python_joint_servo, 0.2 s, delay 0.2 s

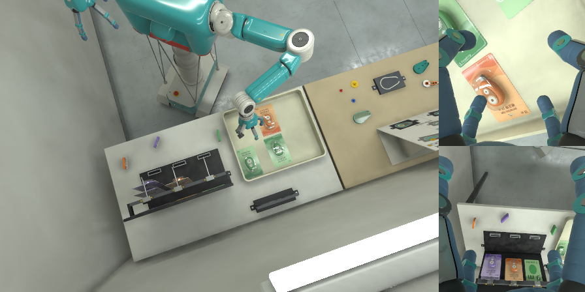R joints 148 41 -84 66 142 -115 -22, 333 -68 497, 0 0 -100, 0 100 0, 126, tips 0 -73 123, 72 0 123, 0 72 123, -72 0 123. L joints 65 107 -66 121 80 -79 173, 383 533 109, 15 33 -93, 75 -65 -10, 89, tips 0 51 123, 51 0 123, 0 -51 123, -51 0 123. Torso joints 335. Base. Camera 662 488 1201, -14 -5 -99, -38 93 0
right.servo_j([2.591, 0.723, -1.467, 1.160, 2.479, -2.016, -0.387])
right.gripper.move(0.126)
right.move_thumb(0.000, -0.073, 0.123)
right.move_index(0.072, 0.000, 0.123)
right.move_middle(0.000, 0.072, 0.123)
right.move_ring(-0.072, 0.000, 0.123)
left.servo_j([1.132, 1.867, -1.156, 2.105, 1.404, -1.380, 3.011])
left.gripper.move(0.089)
left.move_thumb(0.000, 0.051, 0.123)
left.move_index(0.051, 0.000, 0.123)
left.move_middle(0.000, -0.051, 0.123)
left.move_ring(-0.051, 0.000, 0.123)
torso.move(0.335)
base.move(0.000, 0.000, 0.000)

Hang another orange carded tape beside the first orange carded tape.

left.servo_j([0.953, 2.056, -1.151, 1.975, 1.739, -1.165, 2.969])
left.gripper.move(0.090)
left.move_thumb(0.000, 0.052, 0.123)
left.move_ring(-0.052, 0.000, 0.123)
